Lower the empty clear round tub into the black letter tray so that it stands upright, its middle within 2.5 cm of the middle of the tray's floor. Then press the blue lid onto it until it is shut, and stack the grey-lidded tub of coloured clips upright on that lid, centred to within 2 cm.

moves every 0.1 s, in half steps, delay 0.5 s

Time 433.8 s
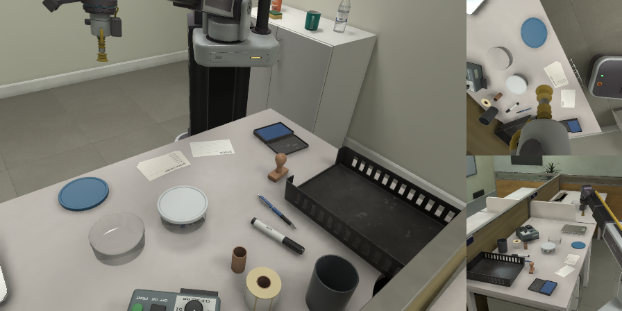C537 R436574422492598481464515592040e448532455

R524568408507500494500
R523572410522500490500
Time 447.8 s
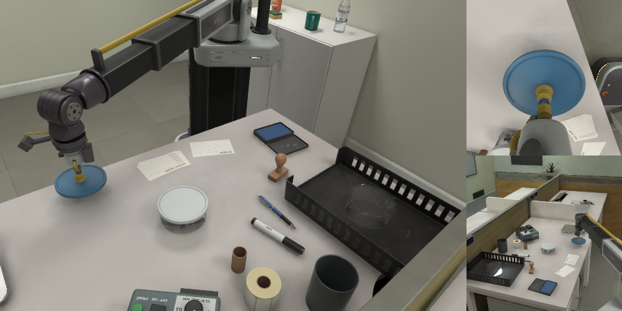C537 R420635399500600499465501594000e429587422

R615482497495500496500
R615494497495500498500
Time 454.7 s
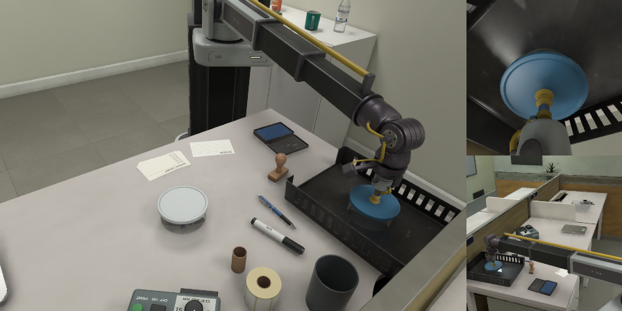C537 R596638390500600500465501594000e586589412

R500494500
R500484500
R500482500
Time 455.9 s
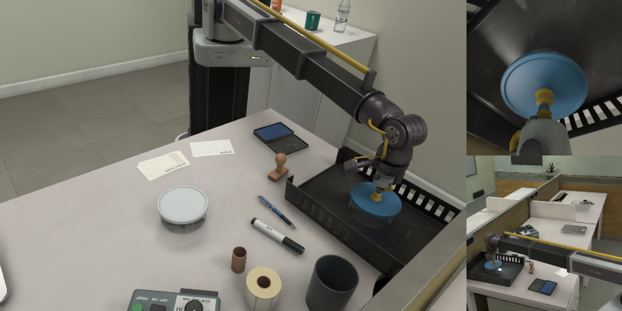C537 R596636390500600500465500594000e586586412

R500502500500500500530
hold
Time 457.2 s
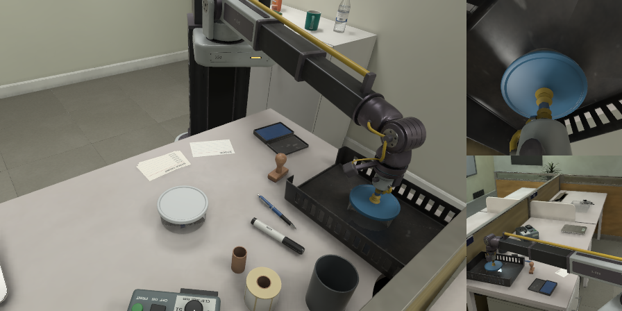C537 R596637390500600500465500594040e586588412

R439424494472500489500
R419438494466500487500
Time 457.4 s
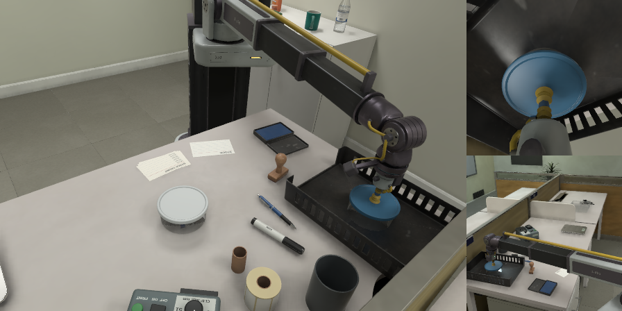C537 R596636390500600500465500594040e586587412

R407456493464500488500
R398474493463500490500
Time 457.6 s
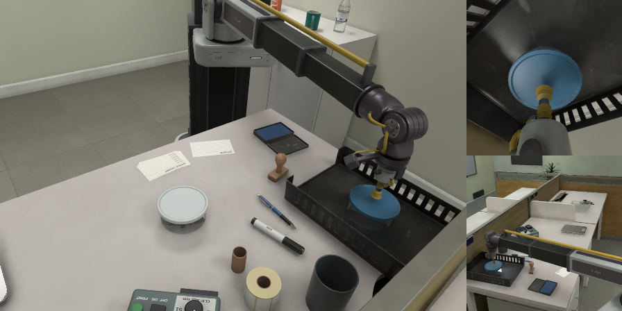C537 R596632390501600498465502594040e585583413

R393484494464500492500
R390494492467502496500
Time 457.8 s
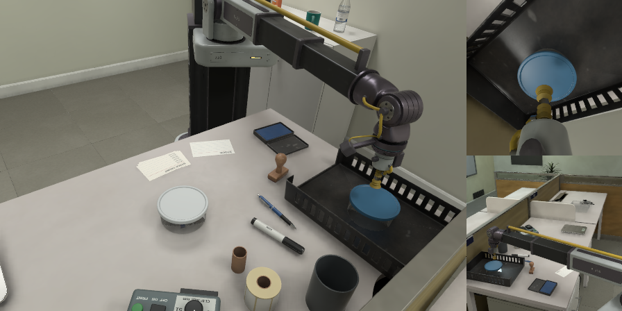C537 R593624389504600491465509593040e581576417

R387498493472502498500
R390500492481502503500
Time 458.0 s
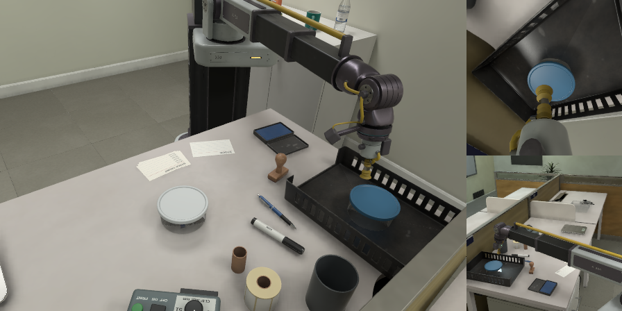C537 R582616389509597477466525591040e572571422

R387500493489502506500
R388502491496502509500
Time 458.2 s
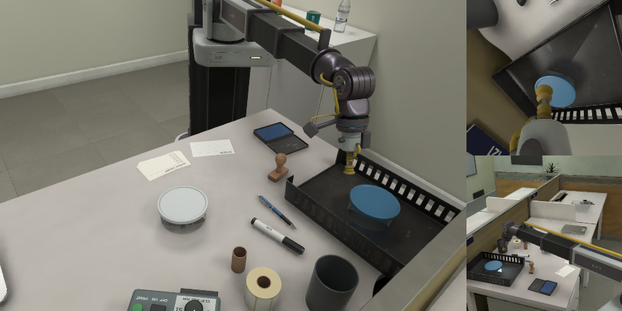C537 R572614388512593464467538587040e561570428

R388502491502502510500
R388500491511504509500
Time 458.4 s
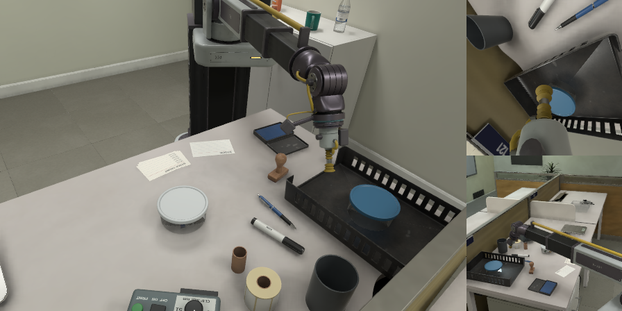C537 R560613387513588454468547582040e550571433

R387500493520504509500
R388500491528502511500
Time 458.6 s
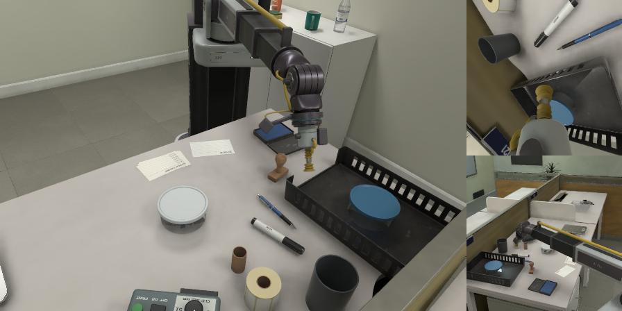C537 R552613387512586450468551580040e540573436

R391502493533500509500
R392504491536500508500
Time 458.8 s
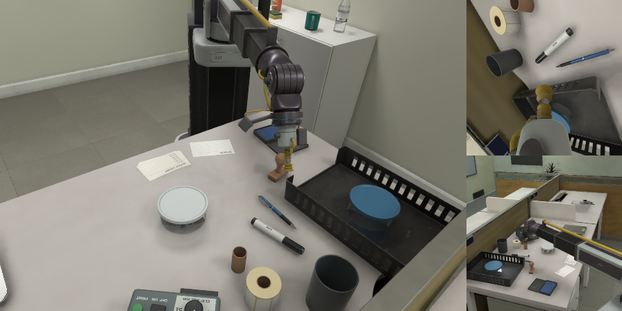C537 R537613386509585448467552579040e531573436

R394510492537500506500
R396518493536502503500
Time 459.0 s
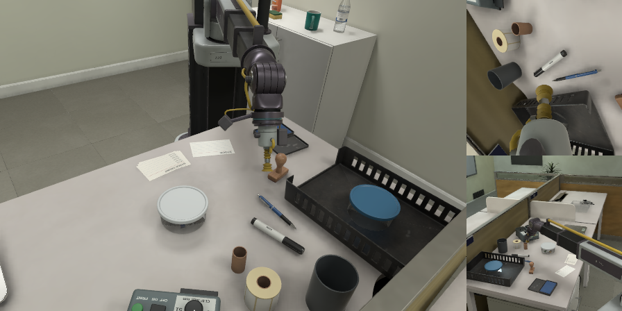C537 R525613385506588452466547582040e522572434

R402528493534502502500
R421538495528500502500
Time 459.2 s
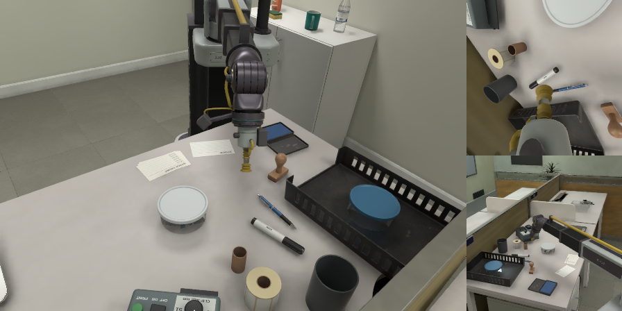C537 R514613385502592462465537586040e514570430

R445544495520500500500
R470540499513500499500
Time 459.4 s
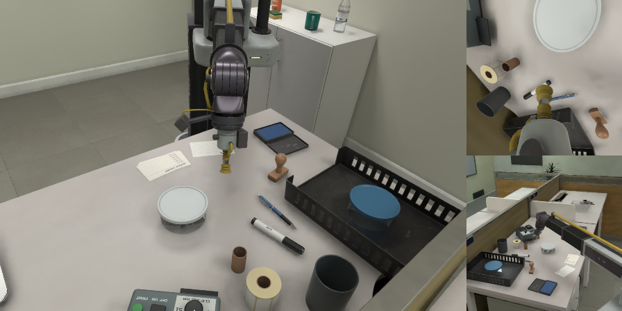C537 R503614384501596474464525590040e505569423

R487530499507500499500
R497516501
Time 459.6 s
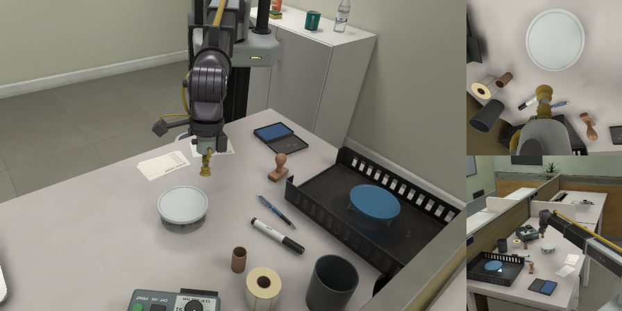C537 R495615383500599483465516592040e496569417

R500508500
hold
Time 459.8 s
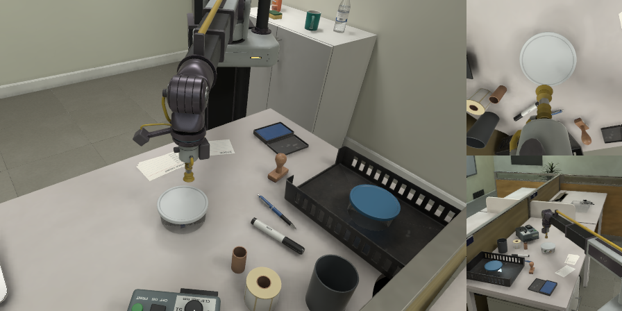C537 R486619383500600493465506593040e489572411

hold
hold
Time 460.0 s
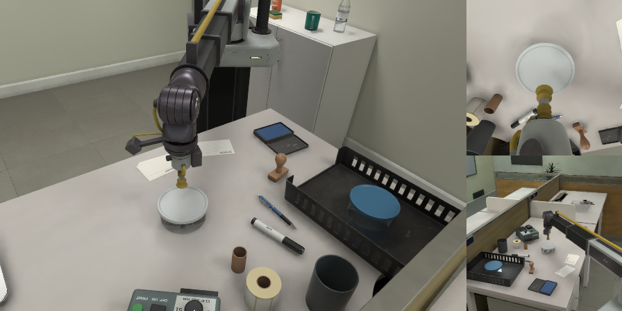C537 R482624383500600499465501594040e485575408

R502518501500500500460
R502536501
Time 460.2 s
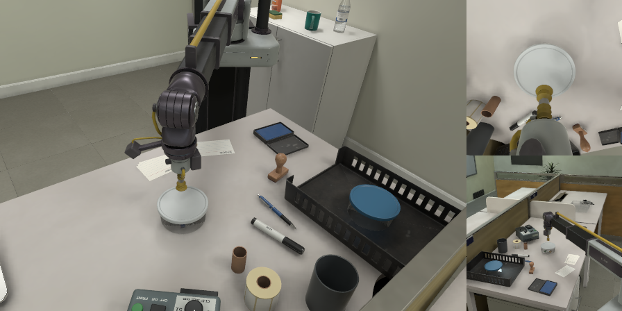C537 R482626383500600500465500594040e484577408

R502548501
R500542500
R500534500
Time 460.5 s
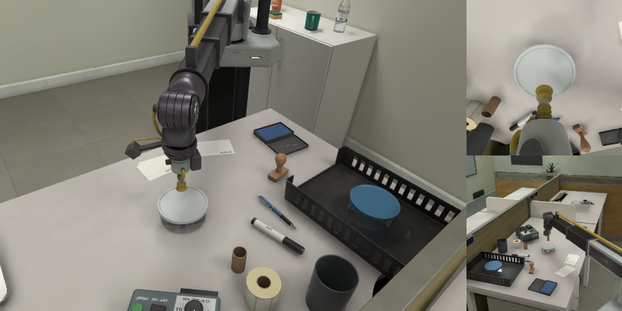C537 R482626383500600500465501594040e485577408

R500524500
R500512500
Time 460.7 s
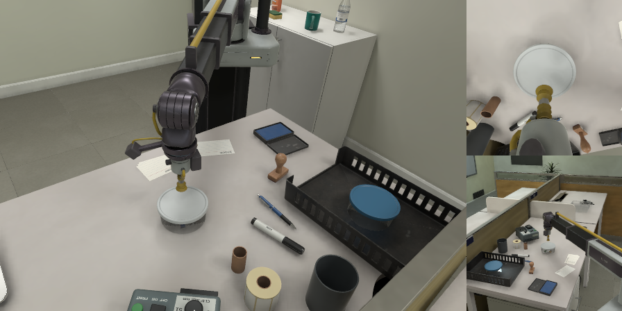C537 R482626383500600500465501594040e485578408

hold
hold
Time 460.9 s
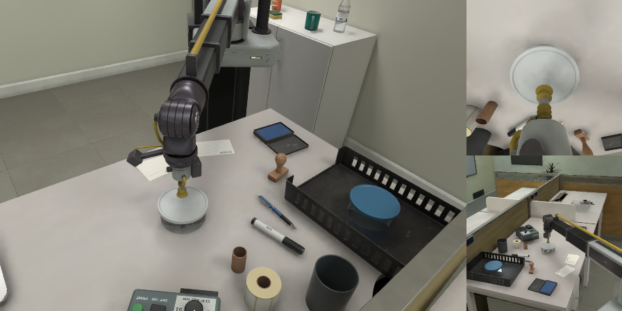C537 R482632383500600500465500594000e485583408

R500486500
R500466500
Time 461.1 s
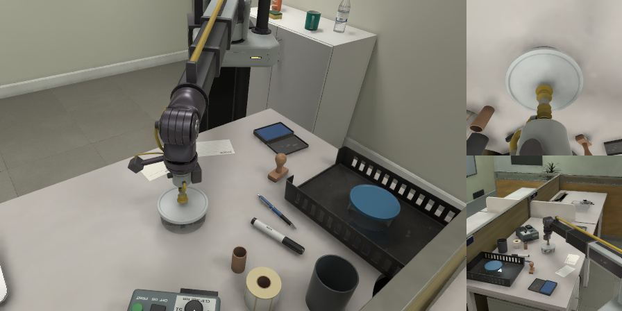C537 R482635383500600500465500594000e485586408

R500440500
R504422502
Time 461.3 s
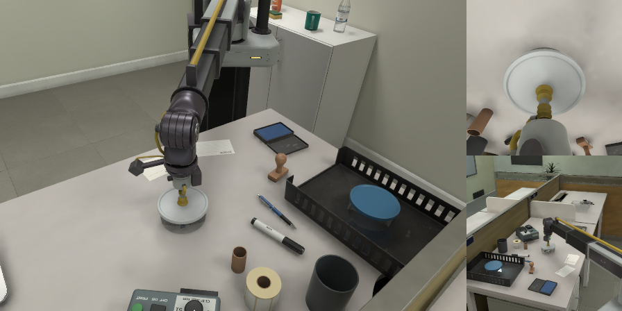C537 R482637383500600500465501594000e485587408

R516408503
R531398503
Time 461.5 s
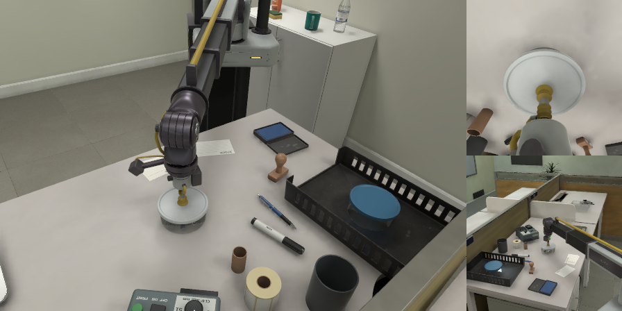C537 R482637383500600500465500594000e485587408

R557406504
R581422506
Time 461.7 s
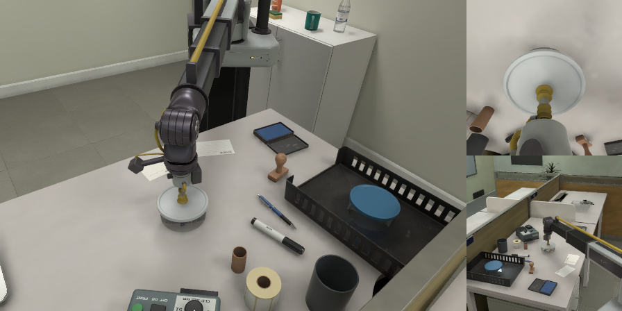C537 R482634383500600500465501594000e485585408

R600446508
R608466509
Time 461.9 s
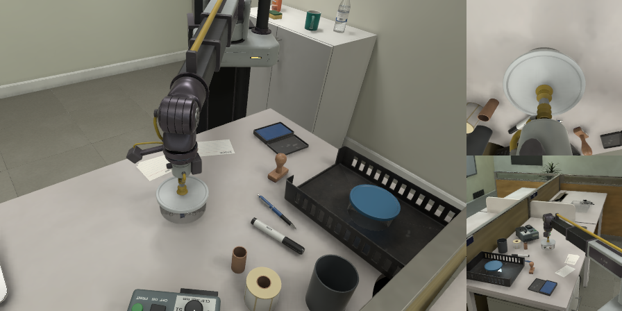C537 R483626383500600499465501594000e485578408

R614484510
R615494508
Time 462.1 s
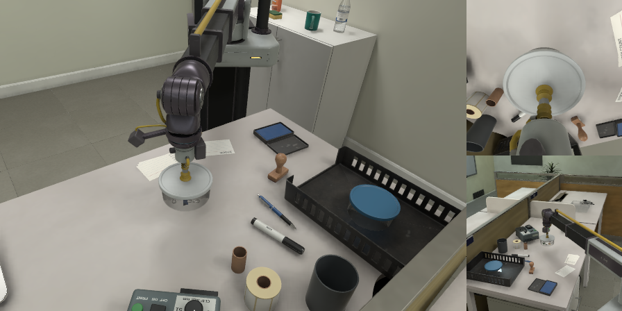C537 R486616383500600499465501594000e487569408

R618498507
R619498510
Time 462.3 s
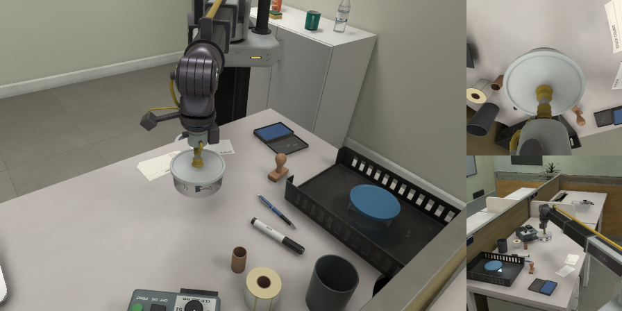C537 R494608384500600499465501594000e495561409

R616500511
R617500509
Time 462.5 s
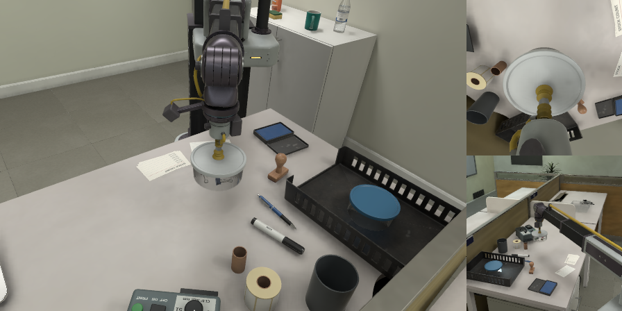C537 R505604384500600500465500594000e504558409

R615500508
R615500508
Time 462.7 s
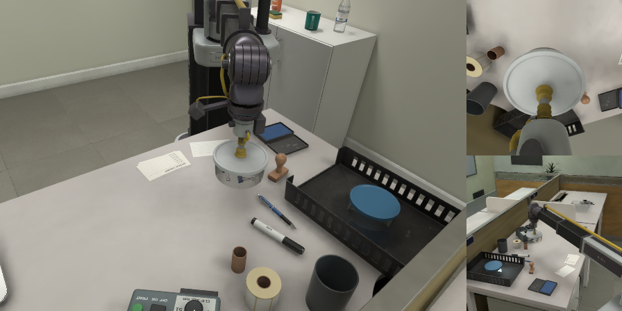C537 R516603385500600500465500594000e515557410

R617500509
R619500510
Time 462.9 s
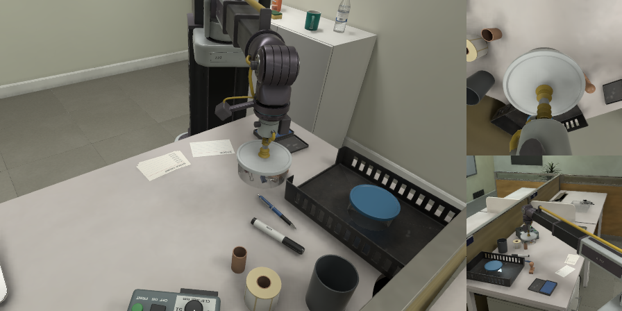C537 R528603386500600500465500594000e525557411

R619502510
R614508510
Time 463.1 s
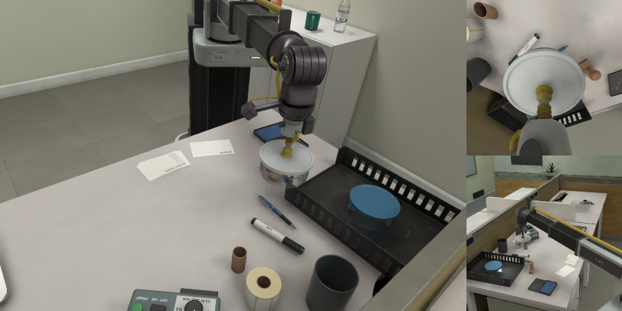C537 R540603387500600500465500594000e536557412

R610516508
R606524508
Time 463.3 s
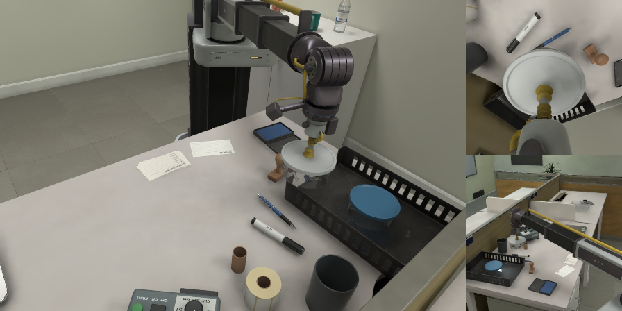C537 R552603388500600500465500594000e546557412

R587532506
R566540505
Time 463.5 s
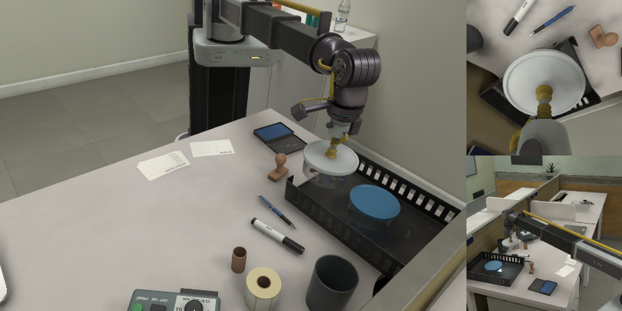C537 R565603389500600500465500594000e557557413

R536538503
R517530501
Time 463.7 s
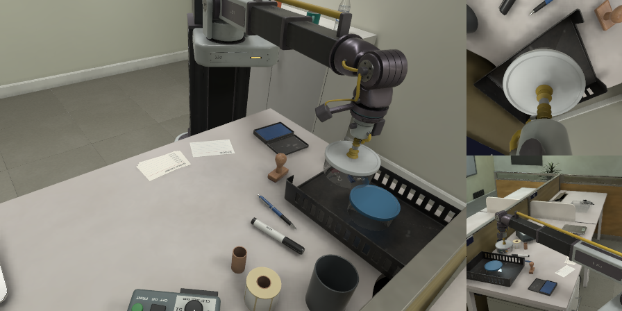C537 R573603389500600499465500594000e568558413

R504518500
hold
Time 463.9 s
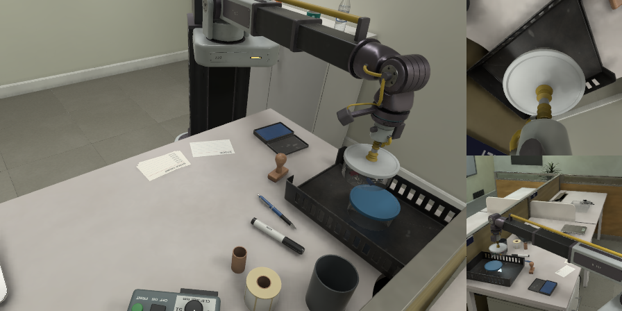C537 R587606390500600499465501594000e578560413

hold
hold
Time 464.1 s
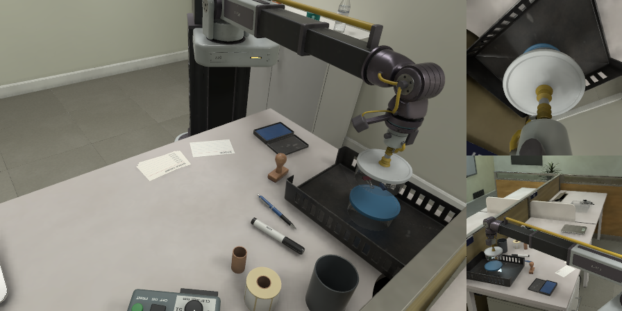C537 R595610391500600500465500594000e584563414

hold
R497514497
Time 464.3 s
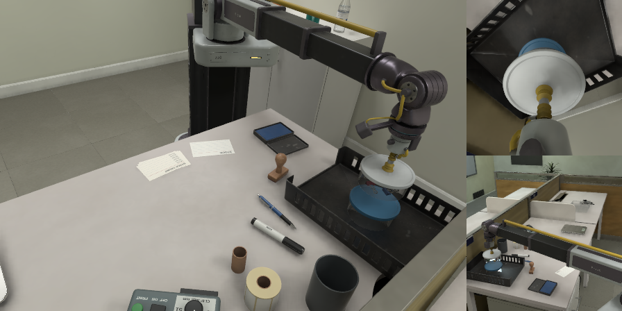C537 R597613391500600500465501594000e586566414

R496528494
R496538494
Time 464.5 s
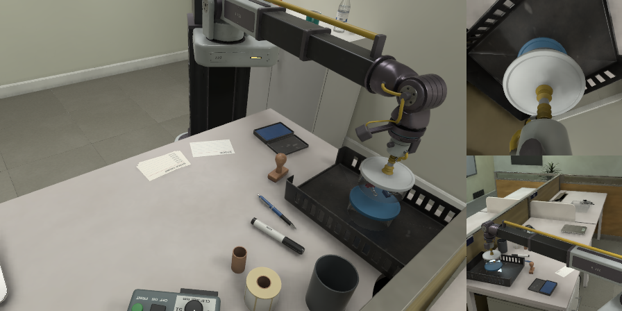C537 R597614391500600500465501594000e586567414

R499536497
R498530499
R500520500
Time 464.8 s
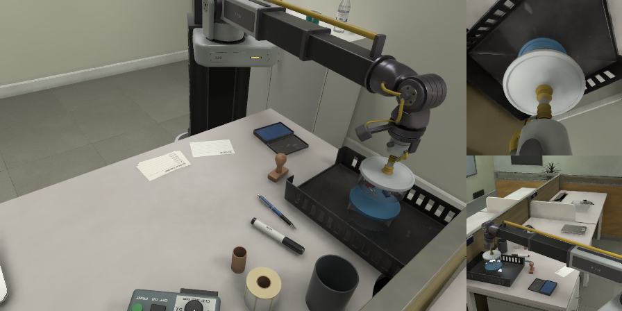C537 R597614391500600500465501594000e586567414

hold
hold
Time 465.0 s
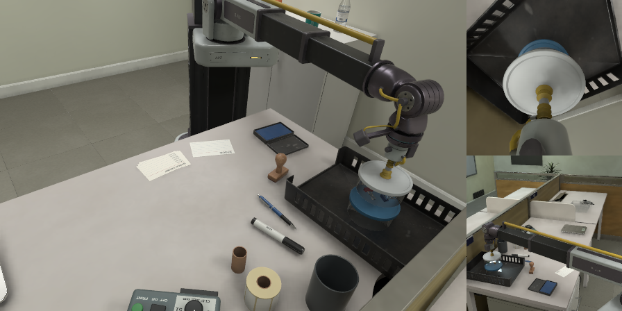C537 R597617390500600500465501594000e586570413

R500502500
hold
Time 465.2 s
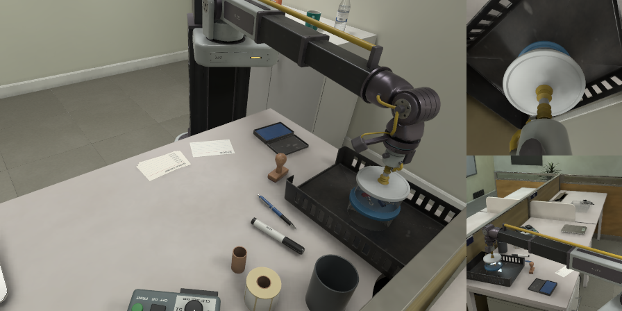C537 R596622390500600500465500594000e586573413

hold
R500502500500500500530
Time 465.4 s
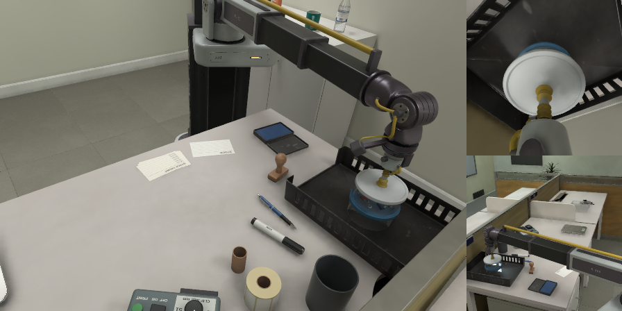C537 R596623390500600500465501594000e586575413

hold
hold
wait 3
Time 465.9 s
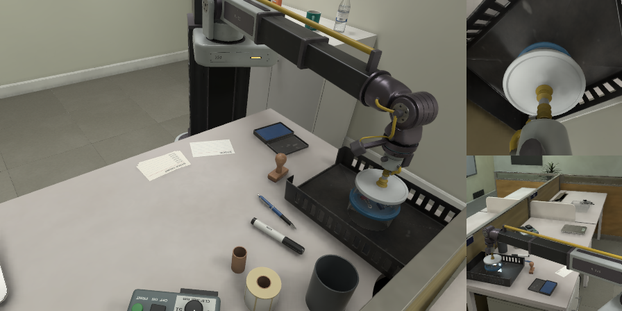C537 R596623390500600500465501594000e586575413

R499490502496500498500
R498470504491500496500
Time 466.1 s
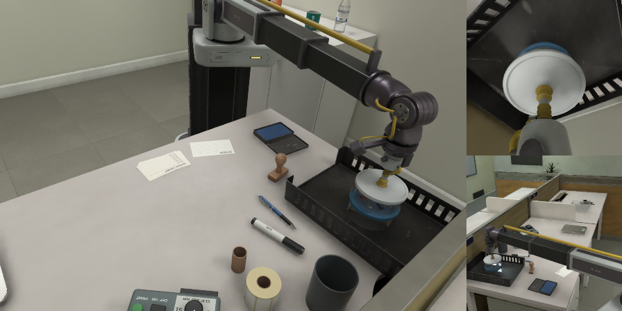C537 R596623390500600500465500594040e586575413

R495450511484500493500
R491438520474500488500
R484438530467500485500
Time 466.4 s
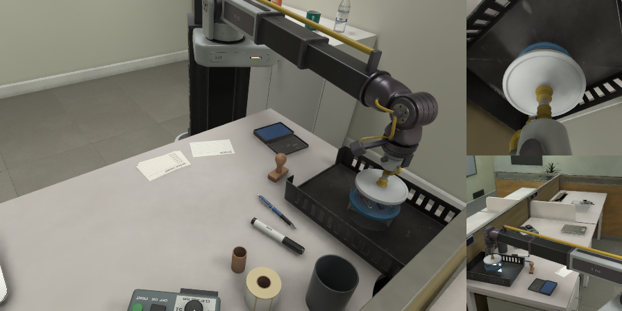C537 R596623390500600500465501594040e586575413

R480444539465500484500
R478454545467500485500
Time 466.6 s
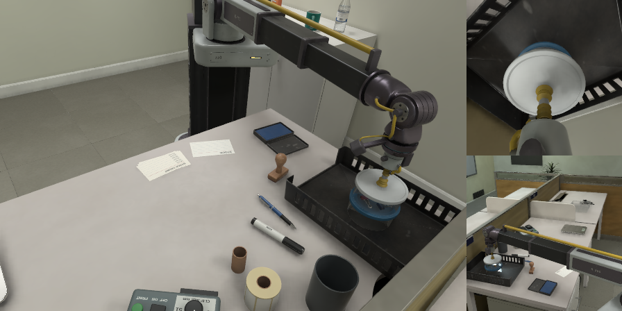C537 R596622390501600498465502594040e586575413

R478464549472500485500
R479470546477500487500
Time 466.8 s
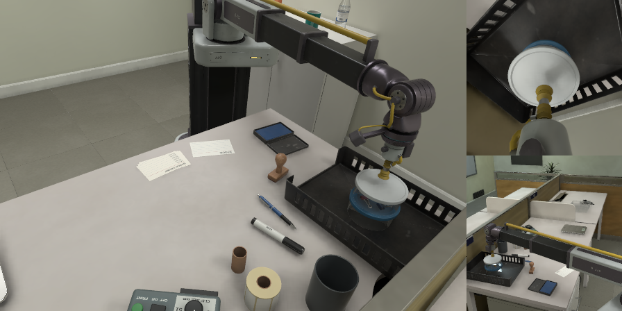C537 R596618391503600494465507593040e584571417

R484480536485500493500
R491492520493500497500
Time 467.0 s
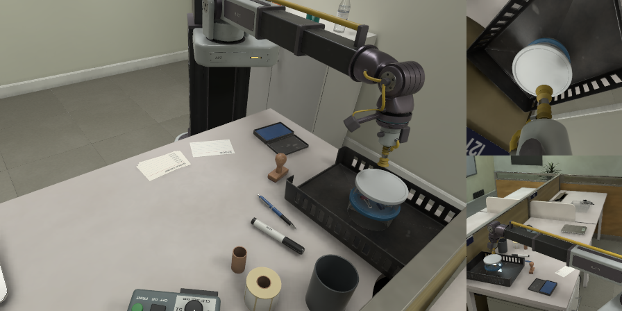C537 R594610395509597479466523591040e581566425

R497498507
hold
